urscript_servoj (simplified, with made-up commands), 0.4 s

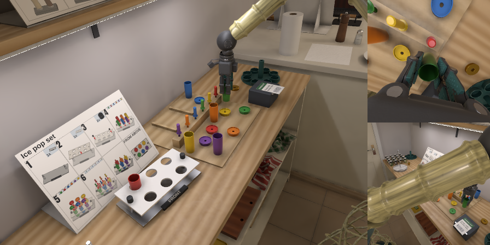R joints 142 44 10 102 -55 -51 23, 708 -474 958, 1 0 -100, -5 -100 0, 35. Torso joints 644. Base. Camera 492 711 1616, 29 -76 -58, -95 -30 -8
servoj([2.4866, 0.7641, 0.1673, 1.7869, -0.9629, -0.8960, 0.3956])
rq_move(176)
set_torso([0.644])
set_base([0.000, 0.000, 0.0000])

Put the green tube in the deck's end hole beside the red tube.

servoj([2.5381, 0.6920, 0.2292, 1.8030, -0.8945, -0.9618, 0.4493])
rq_move(255)
set_torso([0.645])
set_base([0.000, 0.000, 0.0003])
